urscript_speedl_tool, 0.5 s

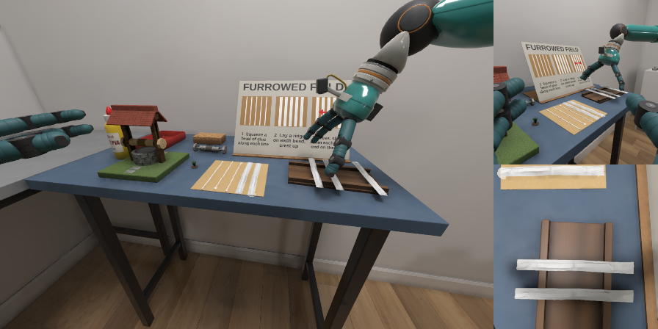R 157 130 344, -41 91 10, 15 -4 99, 126, tips 0 -91 135, 12 90 137, -12 90 136. L -236 50 213, 83 -13 55, 55 1 -83, 99, tips 0 59 146, 12 -58 147, -12 -57 147. Base. Head -5 25. Camera 990, 0 42 91, 100 0 0

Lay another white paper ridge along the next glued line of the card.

speedl(in_tool([-0.024, -0.002, 0.056, 0.01, 0.00, 0.02]), a=5) # right
rq_move(0) # right
set_thumb([0.000, 0.000, 0.000]) # right
set_index([0.000, 0.000, 0.000]) # right
set_middle([0.000, 0.000, 0.000]) # right
speedl(in_tool([0.000, 0.000, 0.000, 0.00, 0.00, 0.00]), a=5) # left
rq_move(53) # left
set_thumb([0.000, 0.000, 0.000]) # left
set_index([0.000, 0.000, 0.000]) # left
set_middle([0.000, 0.000, 0.000]) # left
set_base([0.000, 0.000, 0.000])
set_head([0.00, 0.00])
